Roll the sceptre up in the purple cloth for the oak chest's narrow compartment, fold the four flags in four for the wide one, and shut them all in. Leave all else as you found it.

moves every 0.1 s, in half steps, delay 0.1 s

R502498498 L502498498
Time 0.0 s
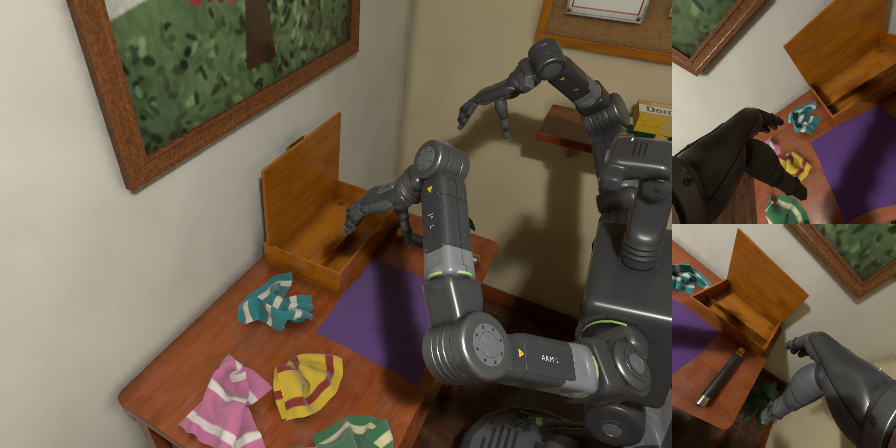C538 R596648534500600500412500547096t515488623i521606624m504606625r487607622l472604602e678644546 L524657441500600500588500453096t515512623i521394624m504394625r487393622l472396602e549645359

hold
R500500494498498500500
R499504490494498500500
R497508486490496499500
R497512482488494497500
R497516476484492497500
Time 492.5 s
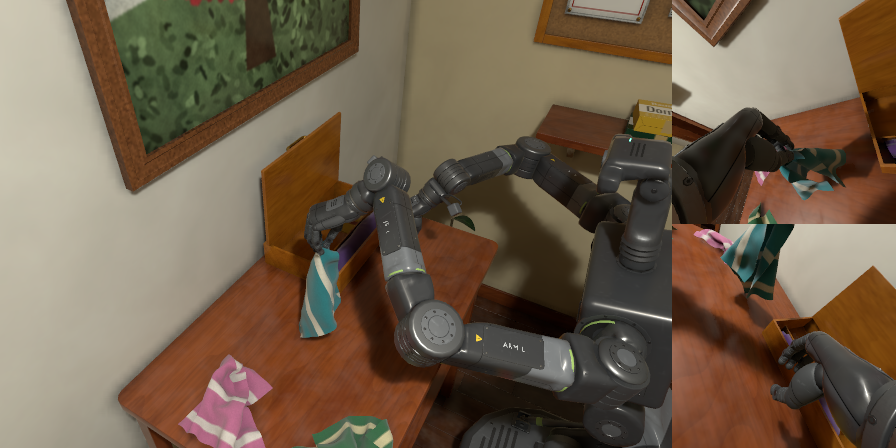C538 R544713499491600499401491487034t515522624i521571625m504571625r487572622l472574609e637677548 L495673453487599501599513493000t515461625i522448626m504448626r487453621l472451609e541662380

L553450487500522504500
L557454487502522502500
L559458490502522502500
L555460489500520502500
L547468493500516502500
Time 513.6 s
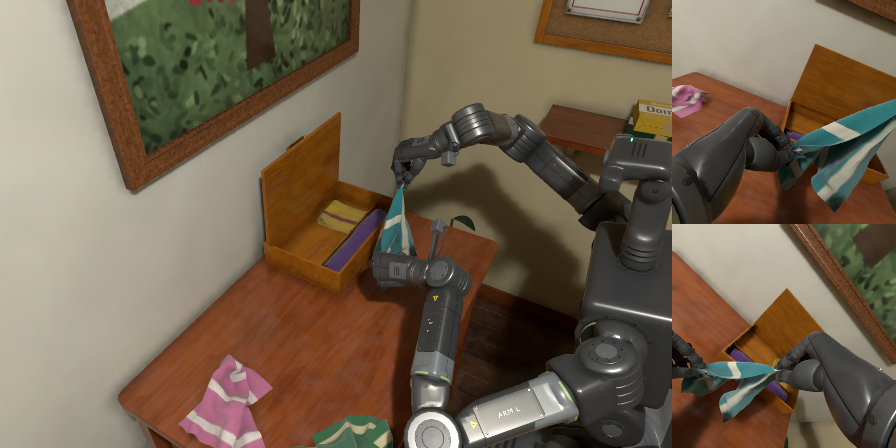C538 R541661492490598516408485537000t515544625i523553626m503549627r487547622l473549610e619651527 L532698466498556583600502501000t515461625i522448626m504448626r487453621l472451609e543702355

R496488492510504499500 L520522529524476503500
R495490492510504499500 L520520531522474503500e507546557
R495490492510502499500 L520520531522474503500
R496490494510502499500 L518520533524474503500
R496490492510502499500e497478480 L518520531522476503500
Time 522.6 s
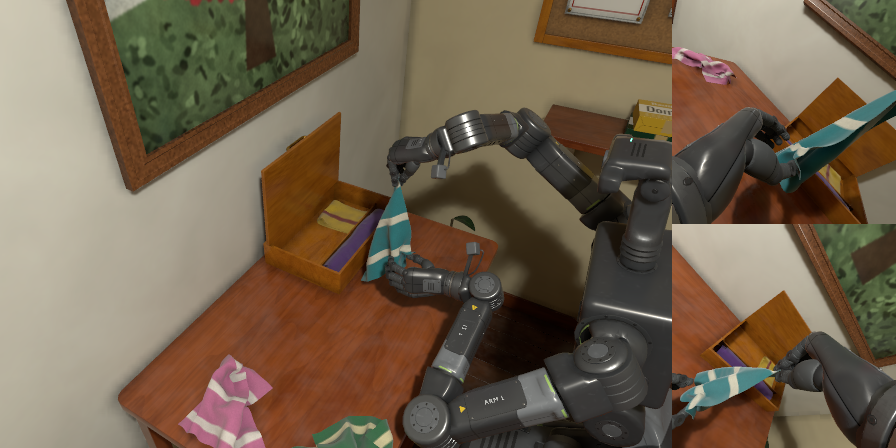C538 R538658489495595531409483538000t515544625i523553626m503549627r487547622l473549610e616642518 L541703470464525590593499537033t515477624i521429625m504429625r488429622l472426609e549723374

hold
hold
hold
hold
hold
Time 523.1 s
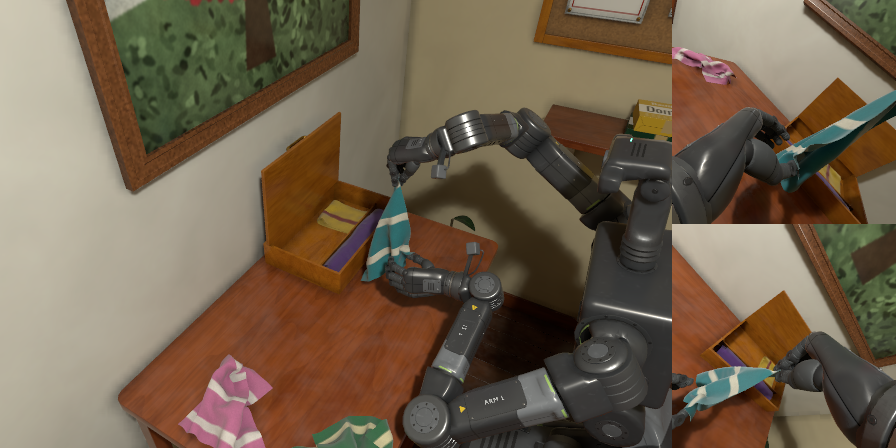C538 R538658489495595531409483538000t515544625i523553626m503549627r487547622l473549610e616642518 L541703470464525590593499537033t515477624i521429625m504429625r488429622l472426609e549723374

hold
hold
hold
hold
hold
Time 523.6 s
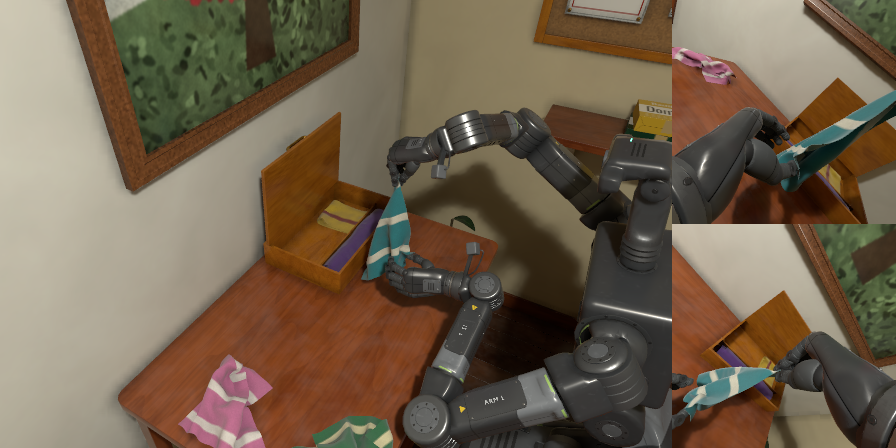C538 R538658489495595531409483538000t515544625i523553626m503549627r487547622l473549610e616642518 L541703470464525590593499537033t515477624i521429625m504429625r488429622l472426609e549723374

hold
hold
hold
hold
hold
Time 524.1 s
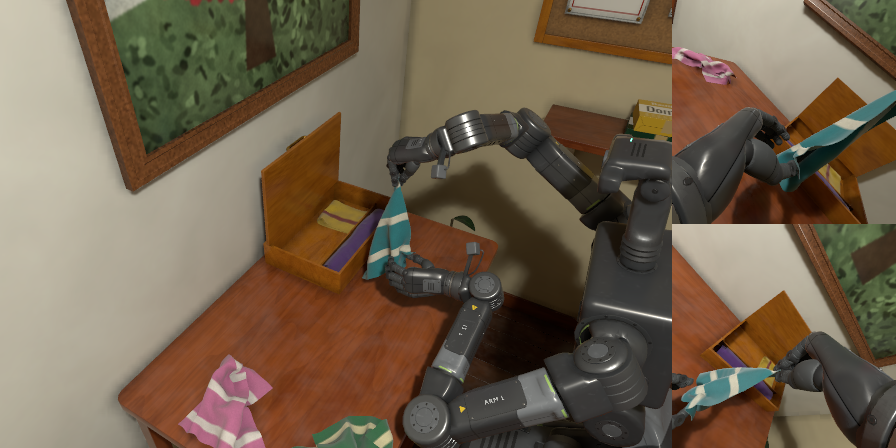C538 R538658489495595531409483538000t515544625i523553626m503549627r487547622l473549610e616642518 L541703470464525590593499537033t515477624i521429625m504429625r488429622l472426609e549723374

hold
hold
L504502498
L508506495
L510510493
L513512491e515522491
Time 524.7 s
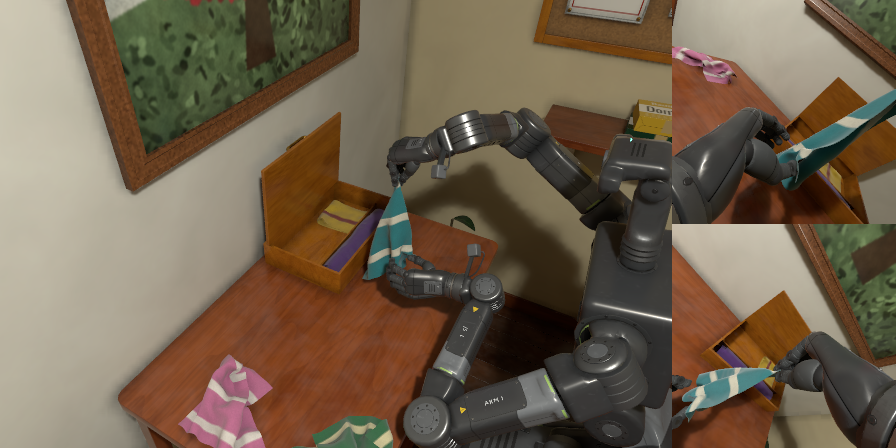C538 R538658489495595530409483538000t515544625i523553626m503549627r487547622l473549610e616642518 L542704470464525590593499537033t515477624i521429625m504429625r488429622l472426609e550724374

L513516491e519530491
L515514491e519528491
L512512493
L508508495
hold
